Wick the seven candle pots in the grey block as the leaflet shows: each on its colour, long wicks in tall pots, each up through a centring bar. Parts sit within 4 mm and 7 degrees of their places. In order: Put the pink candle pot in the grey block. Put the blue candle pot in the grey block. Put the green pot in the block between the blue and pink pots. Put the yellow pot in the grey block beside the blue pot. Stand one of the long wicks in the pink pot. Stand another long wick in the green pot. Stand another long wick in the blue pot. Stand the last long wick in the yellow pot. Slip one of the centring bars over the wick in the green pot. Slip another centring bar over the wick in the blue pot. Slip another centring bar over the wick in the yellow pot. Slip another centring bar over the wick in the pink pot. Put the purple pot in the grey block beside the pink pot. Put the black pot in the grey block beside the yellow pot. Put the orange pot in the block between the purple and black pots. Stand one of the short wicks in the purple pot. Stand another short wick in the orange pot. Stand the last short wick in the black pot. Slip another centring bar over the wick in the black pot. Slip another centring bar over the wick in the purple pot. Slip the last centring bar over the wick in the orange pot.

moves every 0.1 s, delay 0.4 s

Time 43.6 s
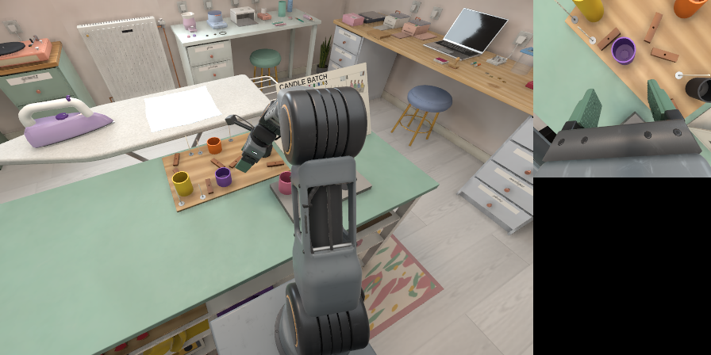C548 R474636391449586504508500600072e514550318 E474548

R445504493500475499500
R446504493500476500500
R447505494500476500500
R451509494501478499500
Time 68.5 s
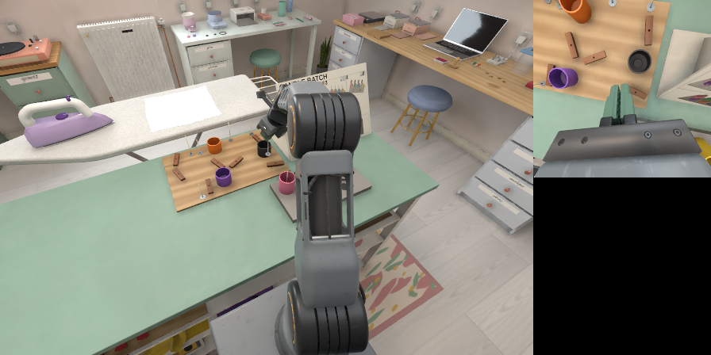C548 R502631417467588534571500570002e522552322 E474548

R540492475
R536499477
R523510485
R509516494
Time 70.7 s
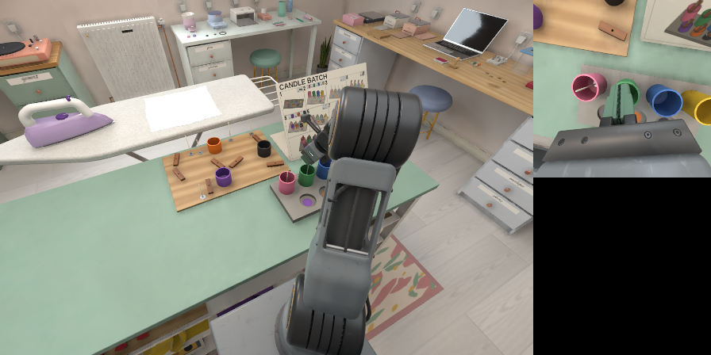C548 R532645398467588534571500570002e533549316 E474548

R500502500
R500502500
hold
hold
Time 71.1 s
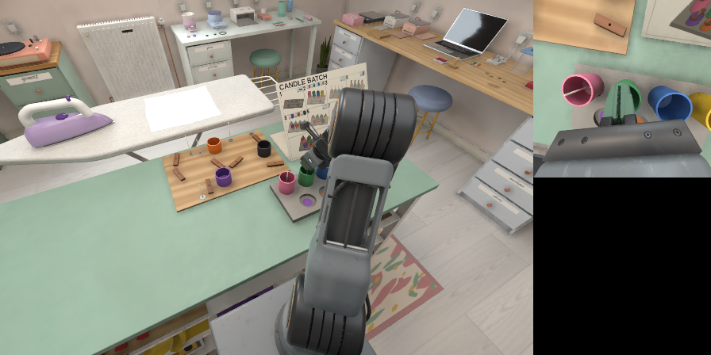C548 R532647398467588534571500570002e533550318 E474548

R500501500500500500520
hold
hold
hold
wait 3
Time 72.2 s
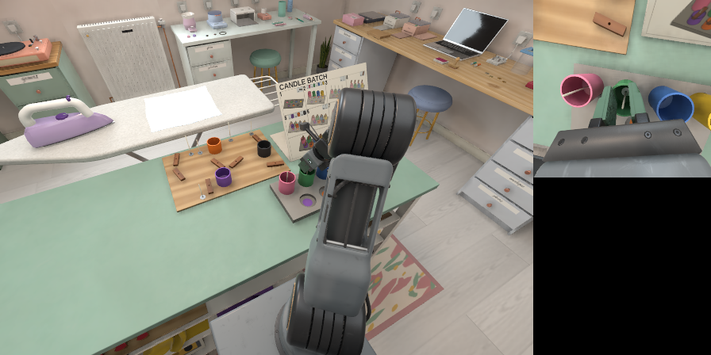C548 R532648398467588534571500570022e534550318 E474548

R498476501500500500506
R486468505501500501500
R472470510501500502500
R459480515502500502500
R450492517503500503500
R446498518503500503500
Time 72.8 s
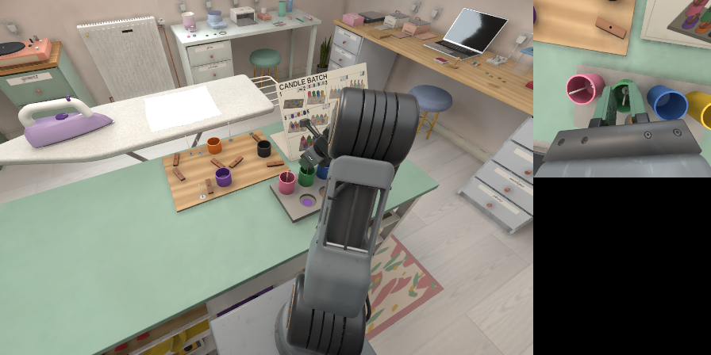C548 R531641398467588534571500570022e532547314 E474548

R446499519503500503500
R447499519503500503500
R447500519503500504500
R446500519504500504500
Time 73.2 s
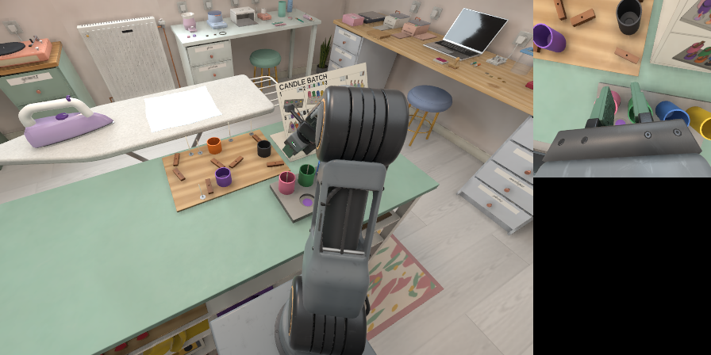C548 R513634405464586537571500570028e525547315 E474548

R446499519504500503500
R446499519504500503500
R446499519504500503500
R446499519503500503500
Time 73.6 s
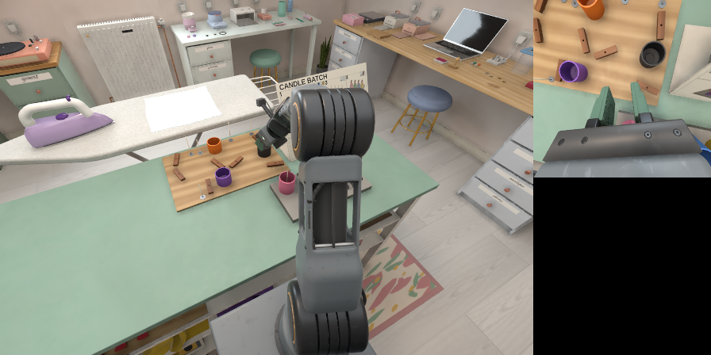C548 R490634413460582540571501570028e517551321 E474548

R446499519503500504500
R446500519504500504500
R446500519504500503500
R446499519504500503500
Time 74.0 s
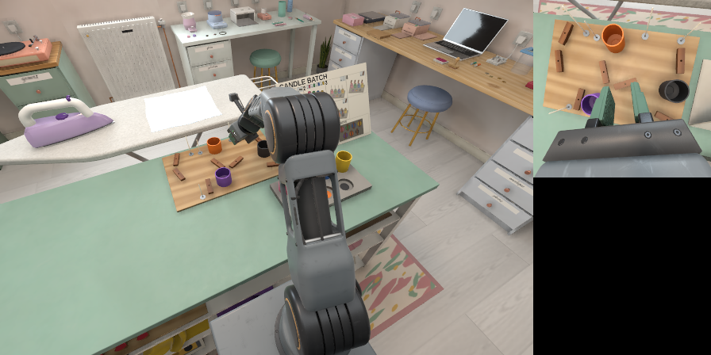C548 R467633421457579544571500570028e508558327 E474548

R446499519504500504500
R448501519503501504500
R451505518503501503500
R466513513503500502500
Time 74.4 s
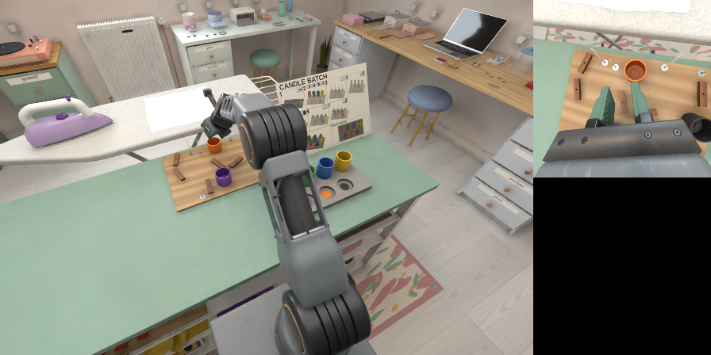C548 R443633429453575547571500570028e497569333 E474548

R483519507
R495513503
R499505501
hold
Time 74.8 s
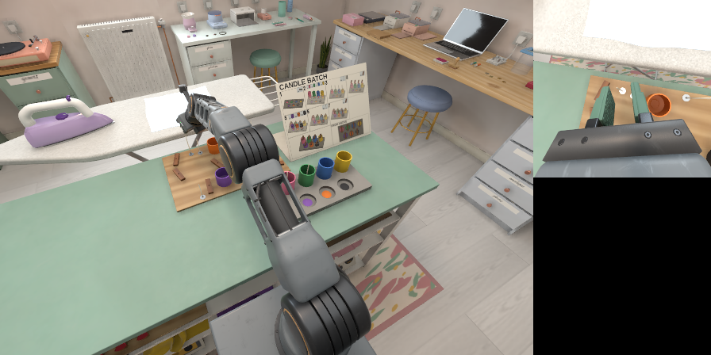C548 R422634436450570551571500570028e487586339 E474548

hold
hold
hold
R500509500
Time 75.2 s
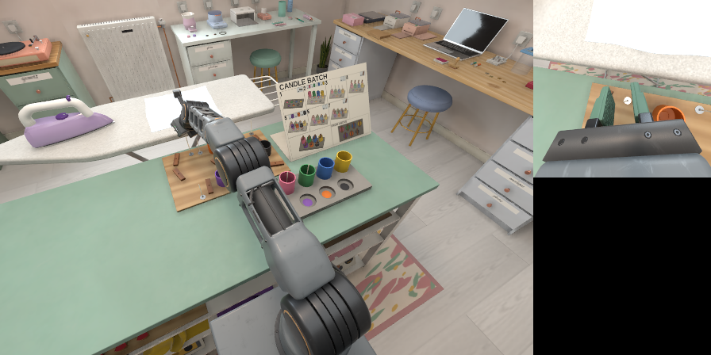C548 R419638437450569551571500570028e486589339 E474548

R499518499
R499522499
R499518499
R500512500
hold
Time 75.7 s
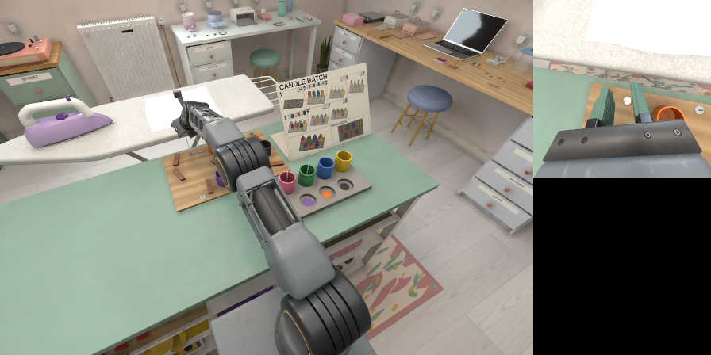C548 R419641437450570551571500570028e486590340 E474548

hold
hold
hold
R500500500500500500472
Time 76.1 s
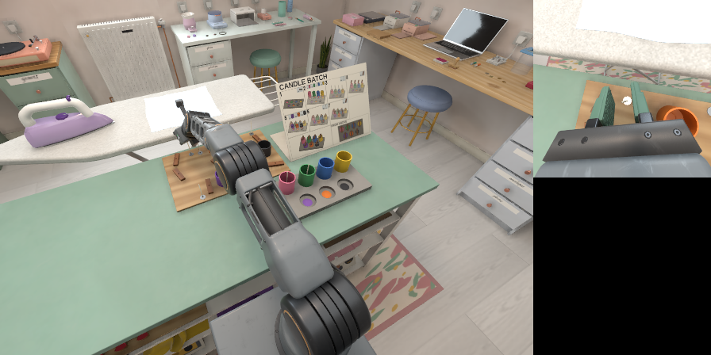C548 R419647437450569551571500570028e486593340 E474548

hold
R500500499
hold
hold
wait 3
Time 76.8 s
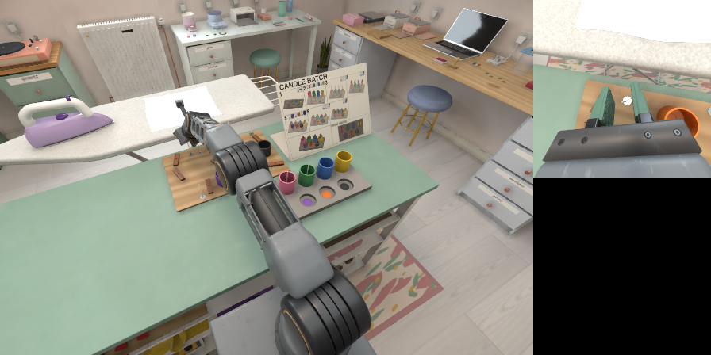C548 R419647437450569551571500570017e485592340 E474548

hold
hold
R501486500
R501471500
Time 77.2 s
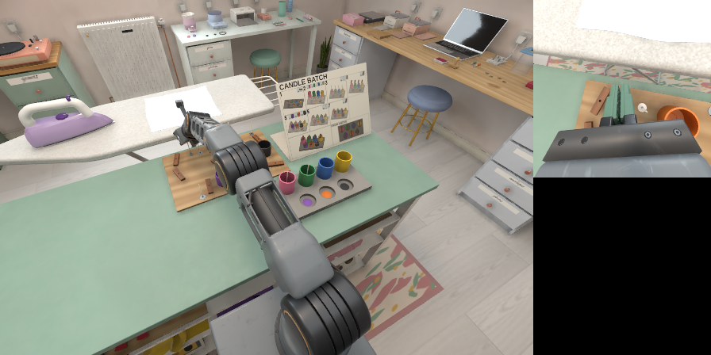C548 R419647437450569551571500570002e486592340 E474548

R505457499
R511452498
R526457495500501500500
R541469491
R550484488499501500500
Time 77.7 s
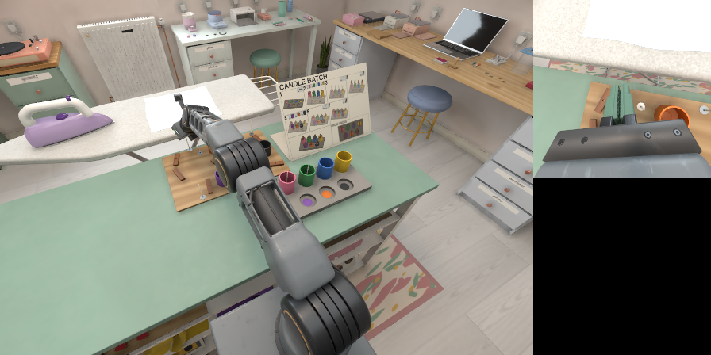C548 R420637436450569552571500570002e487587339 E474548

R554494487499502500500
R555499488
R556499488500501500500
R555499487499501500500
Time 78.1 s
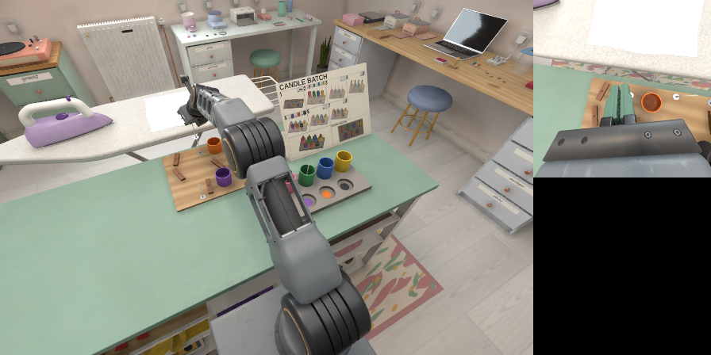C548 R435623433450569552572500569002e496569333 E474548

R556500487499502499500
R556500487
R556500487500501500500
R557499488500502500500
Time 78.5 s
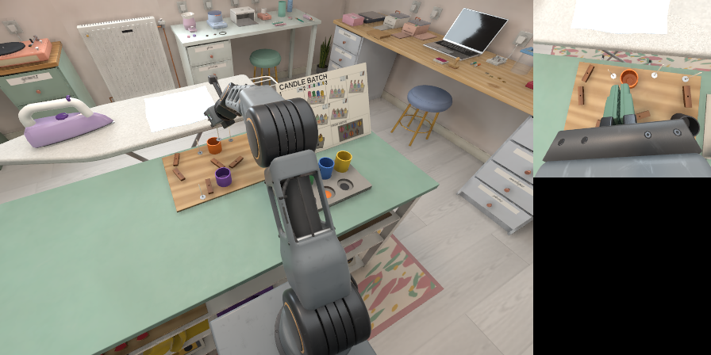C548 R459622427451569553574500567002e507557326 E474548

R557499488
R556500488499501500500
R556500488499502500500
R556500488
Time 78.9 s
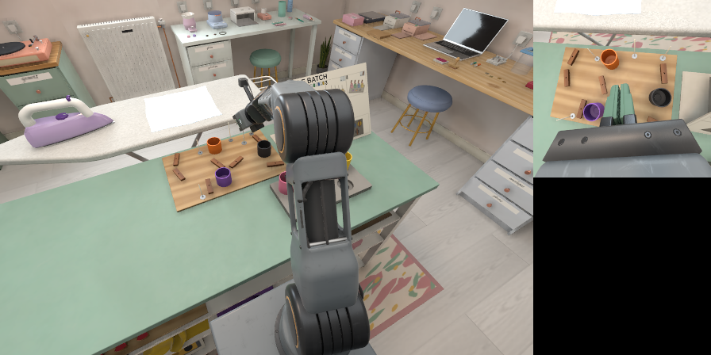C548 R486621421453569555576500565002e517550319 E474548

R555499487500502500500
R556499488
R556499488500501500500
R556499488500502500500
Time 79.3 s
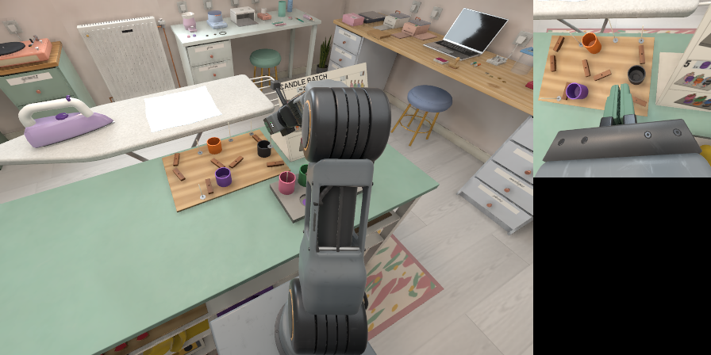C548 R507621416454569555577500564002e525547314 E474548

R555500488
R553503488499502499500
R549508489
R532516493500501500500
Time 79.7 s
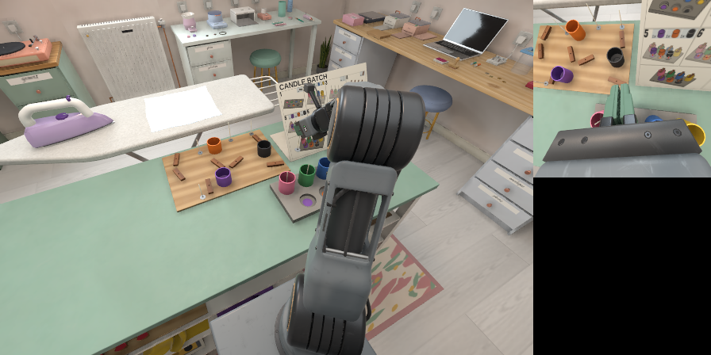C548 R531620411455569557578500562002e533546311 E474548

R514521497
R503516500
R500506500
hold
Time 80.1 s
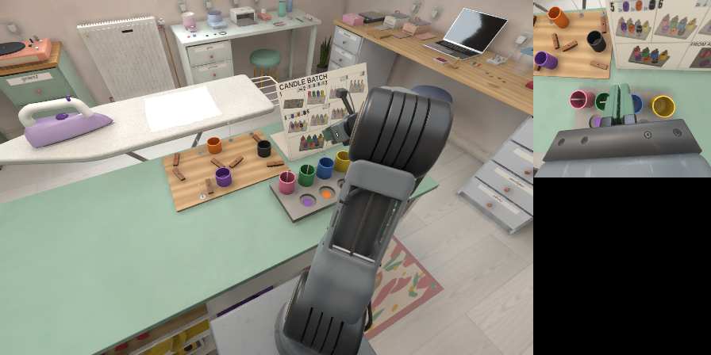C548 R550623406456569557580500561002e540548311 E474548

hold
hold
hold
hold
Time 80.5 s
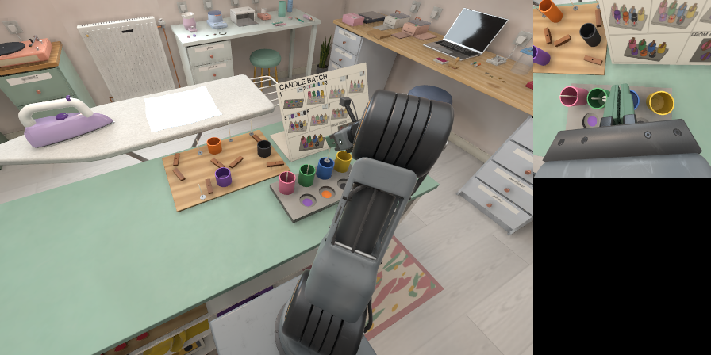C548 R551627406456569558580500560002e541549313 E474548

R501505501
R501511501
R500514501
R500515500
R500523500
R500530500
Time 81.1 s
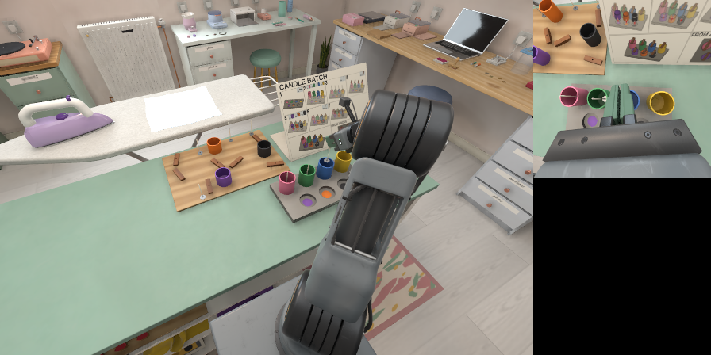C548 R551629406456569557580500560002e542550314 E474548

R499528500
R500521499
R500513499
R500507500
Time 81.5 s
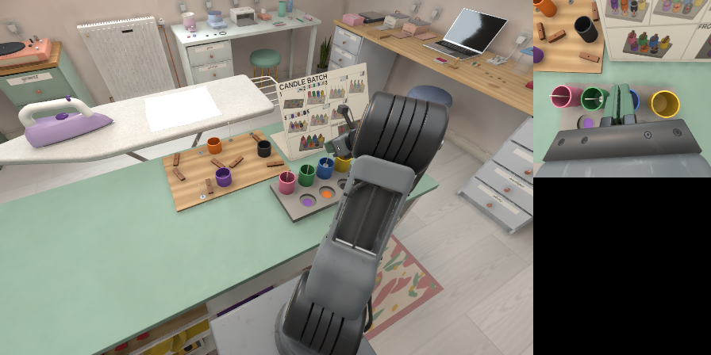C548 R551638407456569557580500560002e544553318 E474548

R500503500
R500502500
hold
hold
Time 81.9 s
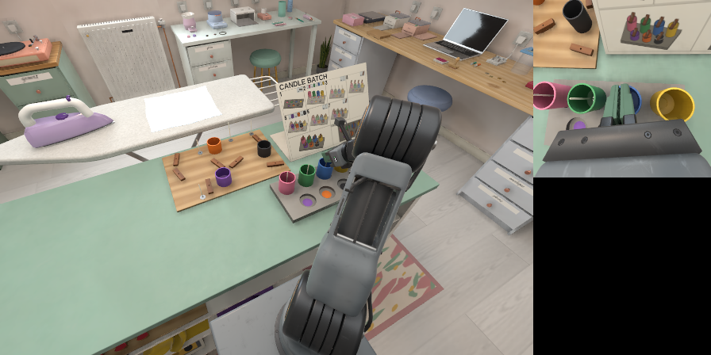C548 R551646406456569558580500560002e545555321 E474548

R500500500
hold
R500500500500500500520
hold
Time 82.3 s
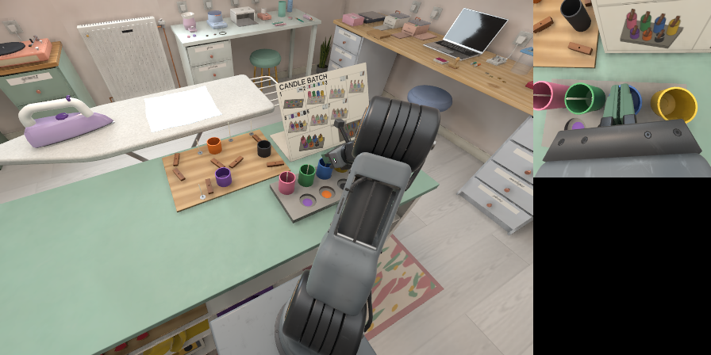C548 R551646407457569558580500560002e546556321 E474548

hold
hold
hold
hold
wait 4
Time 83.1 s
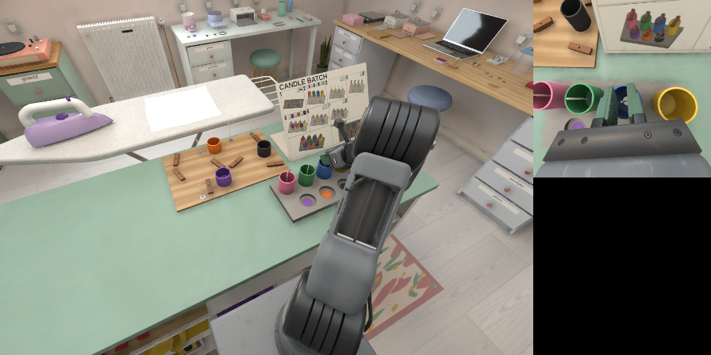C548 R551646407457569558580500560022e546556321 E474548

R500488500
R498476502500500500506
R487469507
R475470515500501500500
R462481522500502500500
R454493526500503500500
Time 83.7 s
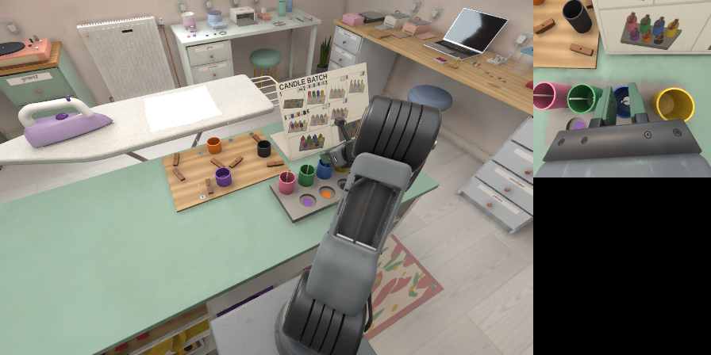C548 R551641407457569558580500560022e544554319 E474548

R451499528500503500500
R450499528500503500500
R452499527500503500500
R452500528500503500500
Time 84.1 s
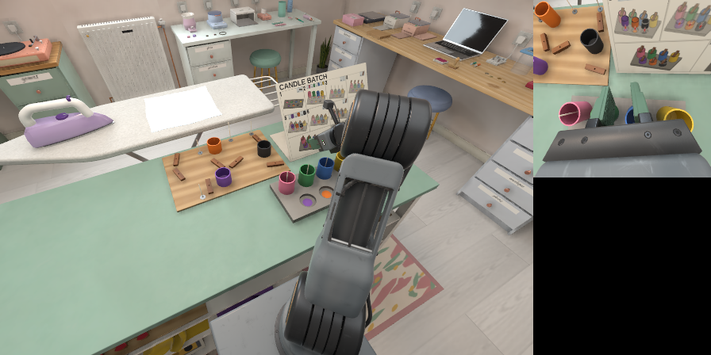C548 R533633417458569559582500558028e537551319 E474548

R452500528500503500500
R451499528501503500500
R451499528501503500500
R451499528500503500500
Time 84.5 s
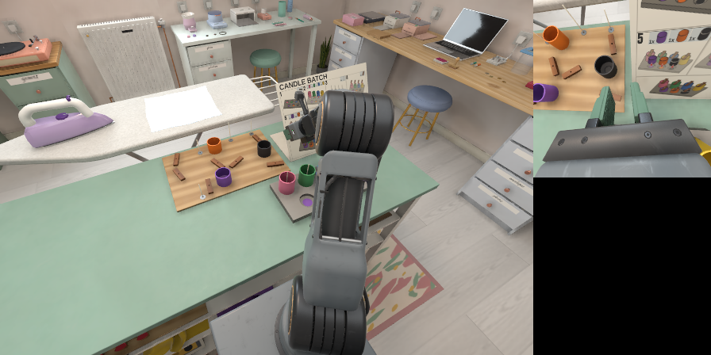C548 R515633427461570560584500554028e528555325 E474548

R451500528500503500500
R451500528501503500500
R451500528501503500500
R452499529501503500500
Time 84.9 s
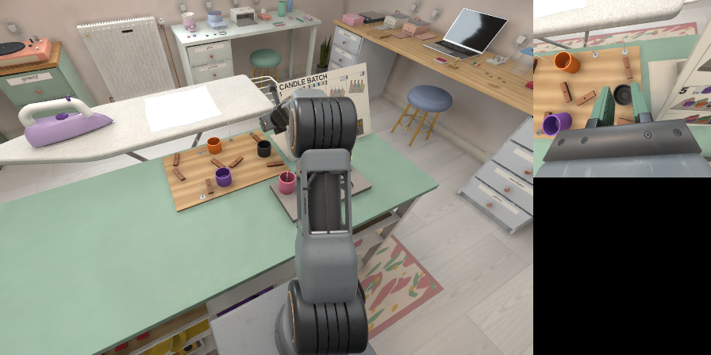C548 R494632439463570562586500551028e519562332 E474548

R454501527500503500500
R457504525500503500500
R469512518
R484519510501501500500
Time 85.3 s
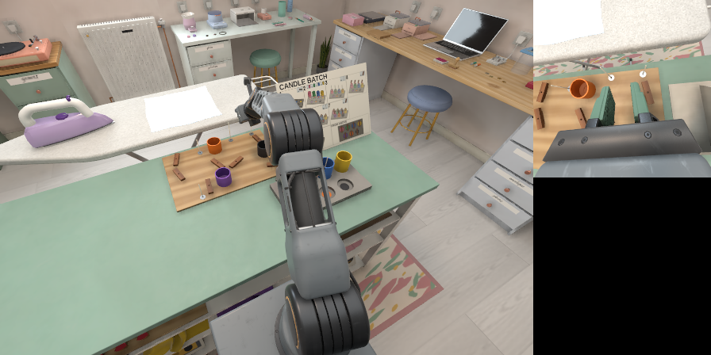C548 R470632453466569564588500547028e508574341 E474548

R495515505
R499507502
hold
hold
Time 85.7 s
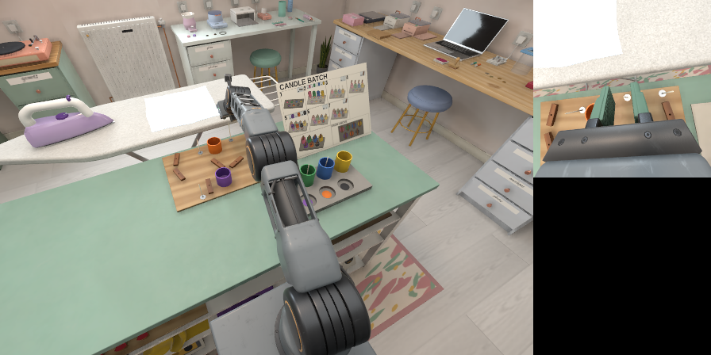C548 R459636459468570564589500545028e501592347 E474548

hold
R500509501
R500518501
R500522500
R500518500
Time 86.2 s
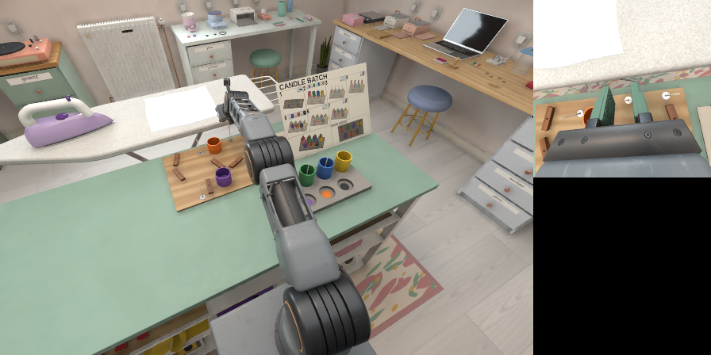C548 R459638459468569565590500545028e500594347 E474548

R500511500
hold
hold
hold
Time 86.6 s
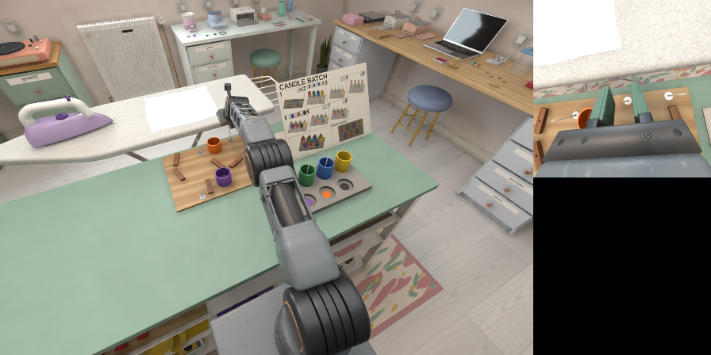C548 R459646460468569565590500545028e500597348 E474548

hold
R500500500500501500472
hold
hold
hold
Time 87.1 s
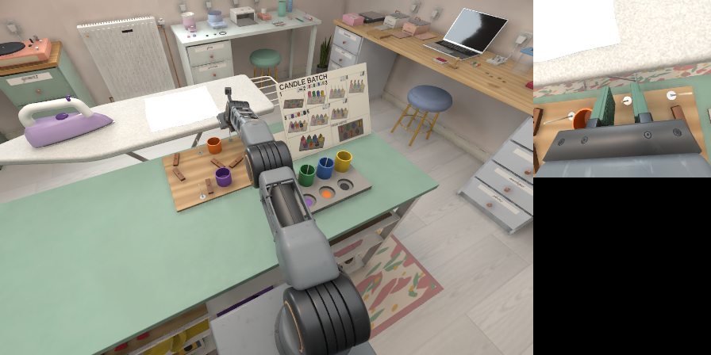C548 R459647460468569565590500545028e500598348 E474548

hold
hold
hold
hold
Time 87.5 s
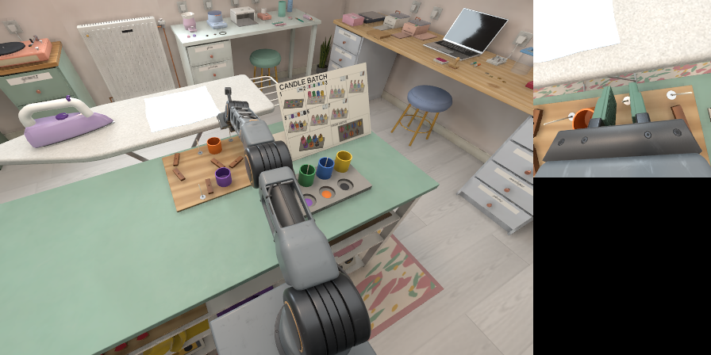C548 R458647460468569565590500544014e500598348 E474548

hold
hold
R500488500
R501474499
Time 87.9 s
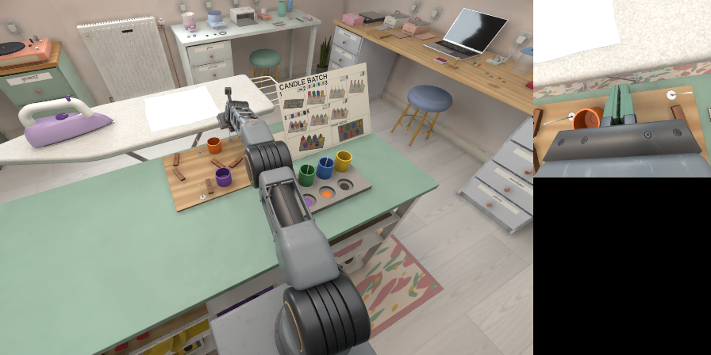C548 R458647460468569565590500544002e500598348 E474548

R507461497
R515456494
R528461490
R539472485499501500500
R546482482
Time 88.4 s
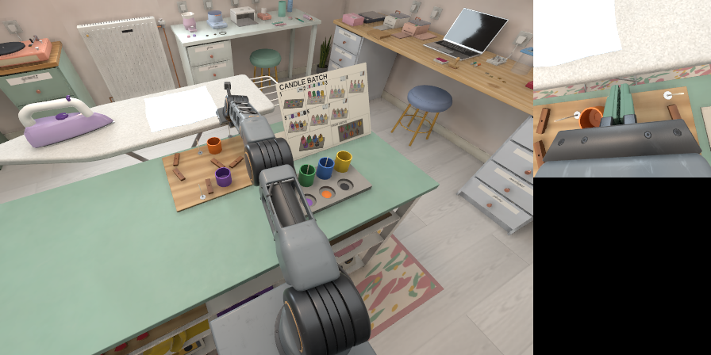C548 R460638459468569565590500544002e501592347 E474548

R548488480
R549492480500501500500
R550493481
R549493481499501500500
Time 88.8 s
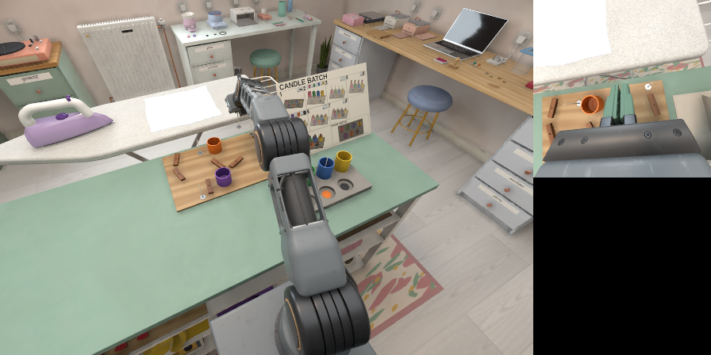C548 R477624452469569565590500543002e509573340 E474548

R549492480499501499500
R549492480
R549492481500501500500
R551493481499502500500
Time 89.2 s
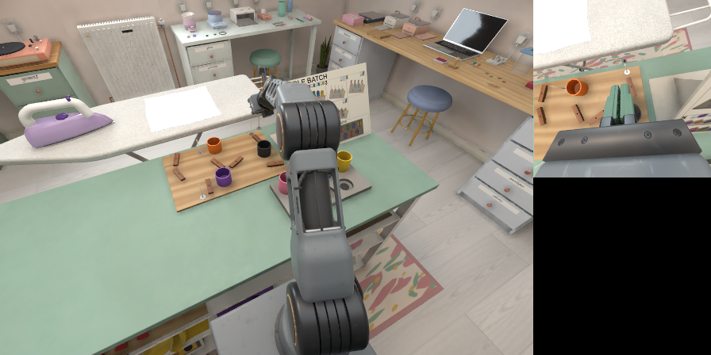C548 R496621445470569566591500542002e518561332 E474548

R551493481499502500500
R550492481
R549492481500501500500
R549493481500501500500
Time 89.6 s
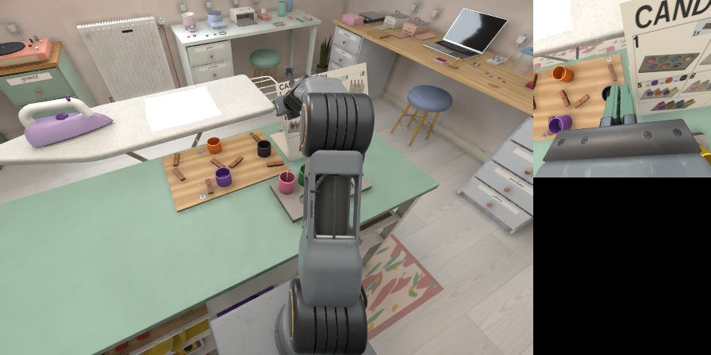C548 R517617436471569566592500540002e526554324 E474548

R549493481500501500500
R550492481500501500500
R549493481500502500500
R548498481
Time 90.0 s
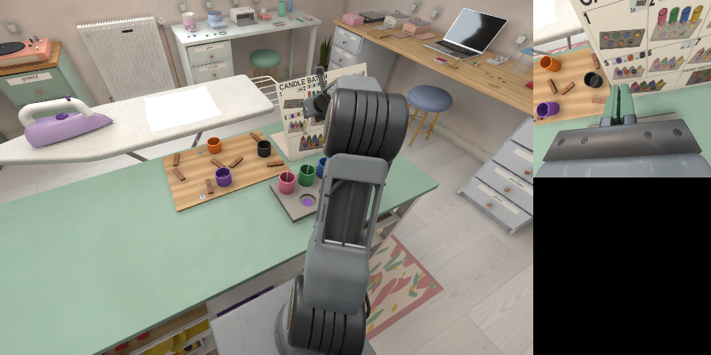C548 R538614428472569567592500538002e534550318 E474548

R544506483499501500500
R533521487
R520534492
R508535497
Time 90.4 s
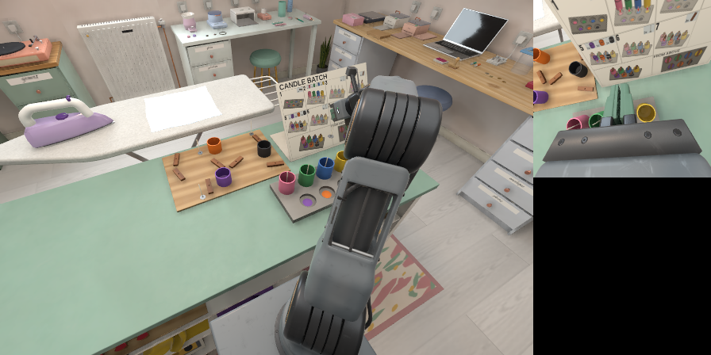C548 R560612419474569567593500537002e540549313 E474548

R502527499
R499515500
R500505500
hold
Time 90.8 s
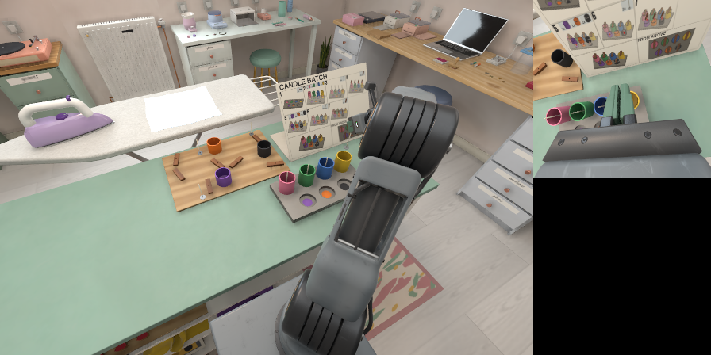C548 R570623415474569567593500536002e546552315 E474548

hold
hold
hold
hold
R500505500
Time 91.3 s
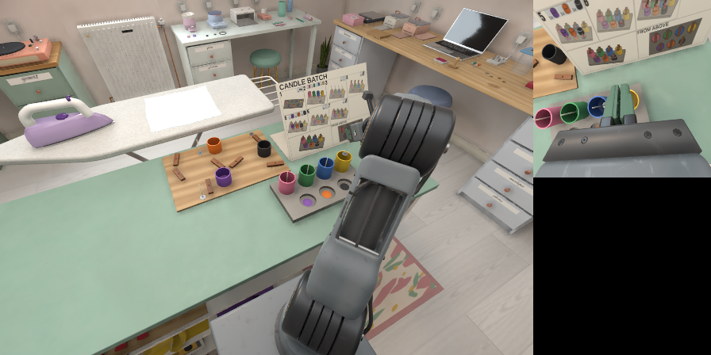C548 R570627415474570567593500536002e546553317 E474548

R499511501
R499515501
R500516500
R500523499
R500530500
R500528500
R500521500
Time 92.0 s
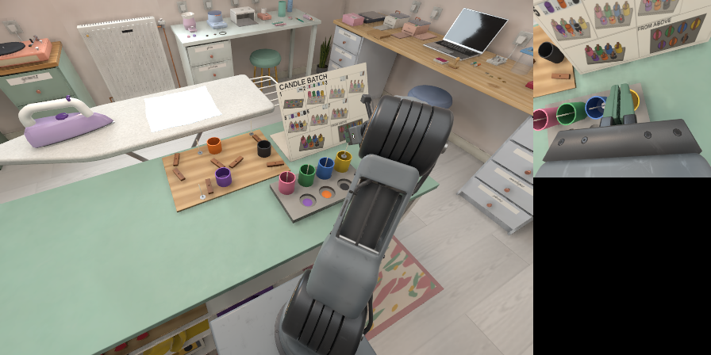C548 R569632415474570567593500536002e547555319 E474548

R500513499
R500507500
R500503500
R500503500
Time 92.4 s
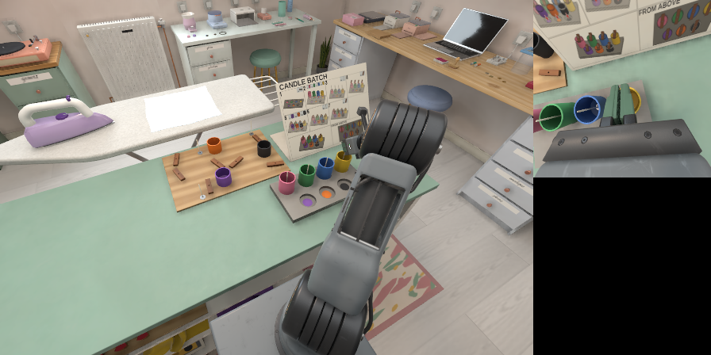C548 R569643415474570567593500536002e550559323 E474548

hold
hold
hold
R500500500500500500520
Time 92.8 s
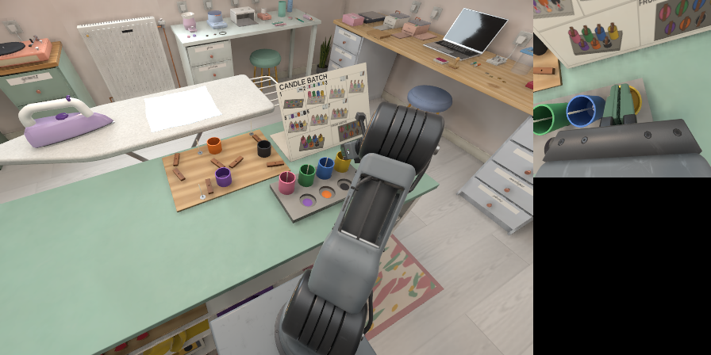C548 R570646416474570567593500536002e550560324 E474548

hold
hold
hold
hold
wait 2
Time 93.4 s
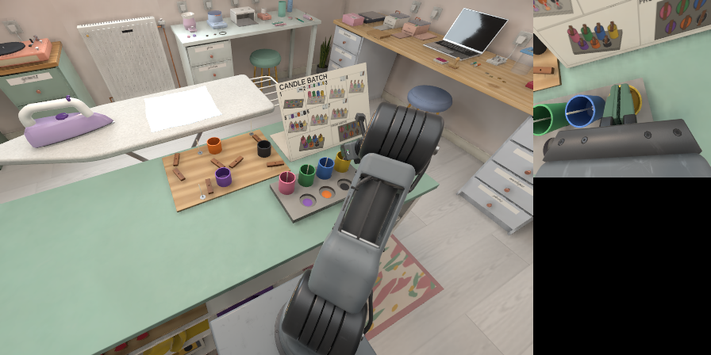C548 R570646415474570567593500536002e550560324 E474548

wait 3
R500489500
R498477500500500500513
R489467499
R477466499499498500500
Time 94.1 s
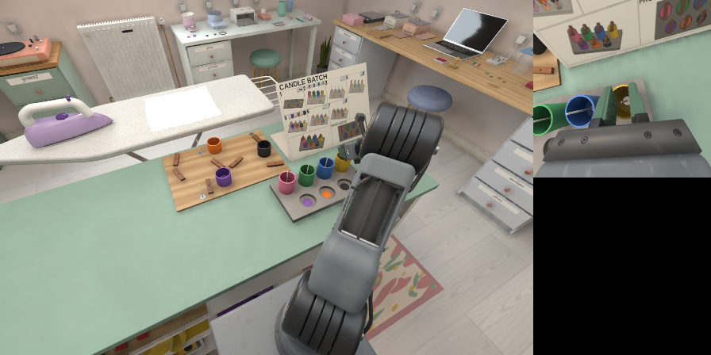C548 R570646415474570567593500536022e550560324 E474548

R462479498499497499500
R452495498498496499500
R446505497498495499500
R447506497498495499500
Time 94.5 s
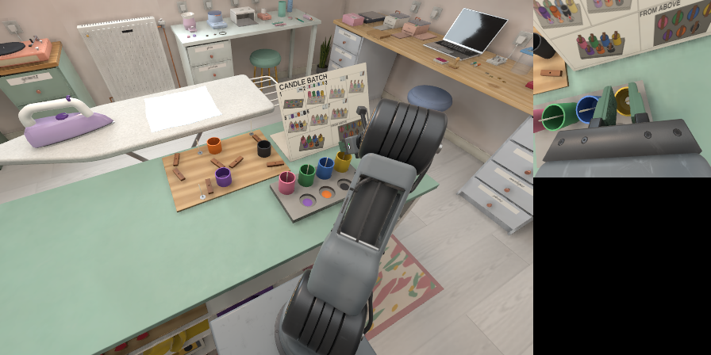C548 R566636415474570567593500536022e546554319 E474548

R447506497498495499500
R447506497498495499500
R447506497498496499500
R447506496498496500500
